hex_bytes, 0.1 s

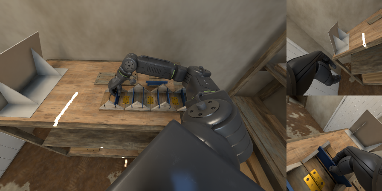R -141 459 386, 3 100 -1, -98 3 -22, 0, tips 13 35 104, 18 48 104, 3 46 104, -10 42 102, -23 44 91. L -527 334 -51, -12 97 23, 47 26 -84, 12, tips 12 -22 104, 12 -57 105, 5 -37 62, -8 -34 56, -18 -33 50. Base. Head -44 50. Camera 526, 0 77 64, 100 0 0

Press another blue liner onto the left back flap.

80080182B7EA7FD800FFF800800800800800800800800800800800800800800800800800800800800800D9F800800800800800800800800800800800800800800800800800800800800
